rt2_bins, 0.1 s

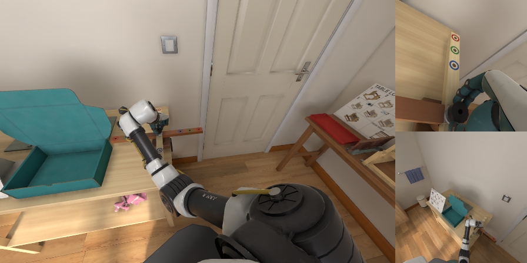R 601 -254 106, 0 1 -100, 65 -76 -1, 25, tips 14 25 124, 25 65 125, 6 66 125, -10 43 56, -22 42 51. Base. Head -40 42. Camera 84 -55 622, 53 -48 -70, -64 -77 4

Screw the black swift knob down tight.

0 128 128 128 128 129 88 227 128 128 128 128 128 128 128 128 128 128 128 128 128 128 128 128 128 128 128 128
